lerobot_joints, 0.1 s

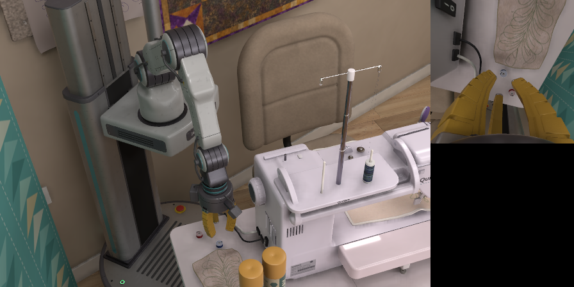R joints 37 49 112 17 155, 380 -243 72, 2 -1 -100, -21 -98 1, 36. Torso joints 504. Camera 890 -1065 1144, -41 66 -63, 88 48 -6
{"j1.pos": 37.3, "j2.pos": 49.2, "j3.pos": 112.1, "j4.pos": 17.4, "j5.pos": 155.0, "grip.pos": 36, "t1.pos": 503.9}

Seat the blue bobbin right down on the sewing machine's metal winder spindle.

{"j1.pos": 37.2, "j2.pos": 54.7, "j3.pos": 108.4, "j4.pos": 17.0, "j5.pos": 155.1, "grip.pos": 34, "t1.pos": 503.9}
